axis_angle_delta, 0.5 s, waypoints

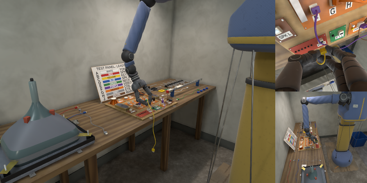R 194 -659 802, -19 48 -86, -93 18 31, 0, tips 0 -11 175, 15 20 179, -15 -2 173. Base. Camera 960 194 1232, -59 -75 -29, -78 62 0

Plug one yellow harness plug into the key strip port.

position: -0.2 0.3 -2.5; rotation: 0.97 0.15 -0.20 2.4; thumb: 0.0 2.2 -1.2; index: 0.0 -2.7 -1.1; middle: 0.0 -0.9 -0.5
base: 0.0 0.0 0.0
